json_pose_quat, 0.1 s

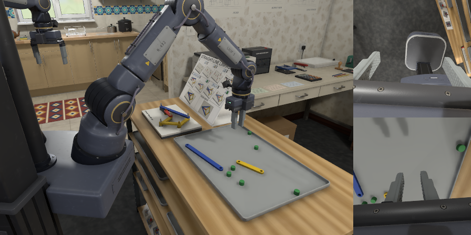R 337 -592 98, 0 1 -100, 67 -74 -1, 28. L 402 191 327, 0 0 -100, 0 -100 0, 110. Base. Camera -544 -484 536, 89 14 -42, 14 -99 -2
{"right": {"position": [0.337, -0.592, 0.098], "rotation": [0.004, -0.933, -0.359, 0.001], "gripper": 0.028}, "left": {"position": [0.402, 0.191, 0.327], "rotation": [0.000, 1.000, 0.000, -0.001], "gripper": 0.110}, "base": [0.000, 0.000, 0.000]}

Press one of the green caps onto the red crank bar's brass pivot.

{"right": {"position": [0.322, -0.639, 0.089], "rotation": [0.000, -0.954, -0.299, 0.000]}}
